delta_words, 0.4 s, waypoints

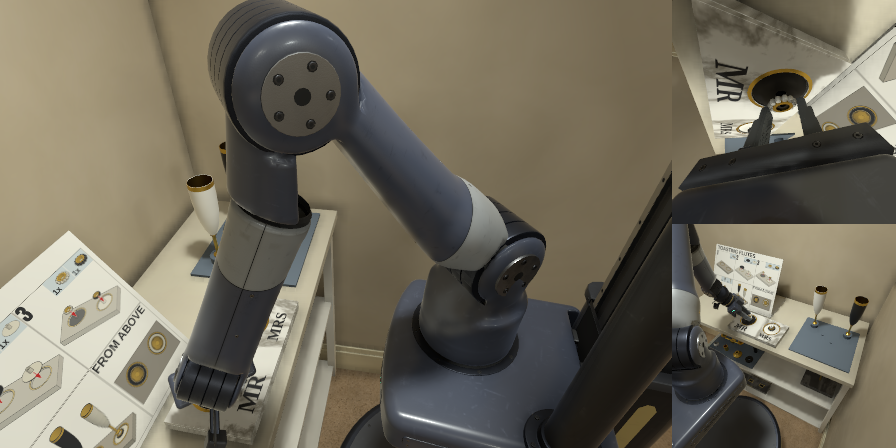R -212 588 372, -29 82 50, -87 -1 -49, 38. Base. Camera 638, -1 60 80, 100 2 0

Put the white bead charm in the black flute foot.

R down 12 close 38 B500500500
